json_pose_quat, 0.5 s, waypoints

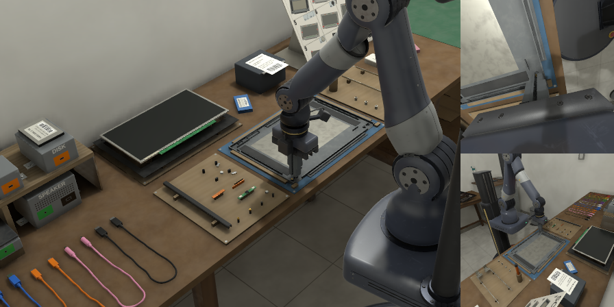R 392 -13 830, 0 0 -100, -99 15 0, 3. Camera -264 1010 1816, 51 -61 -60, -80 -60 -7
{"arm": {"position": [0.392, -0.013, 0.830], "rotation": [0.002, -0.652, 0.758, 0.000], "gripper": 0.003}}

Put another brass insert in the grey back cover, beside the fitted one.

{"arm": {"position": [0.392, -0.011, 0.822], "rotation": [0.002, -0.654, 0.756, 0.000], "gripper": 0.005}}
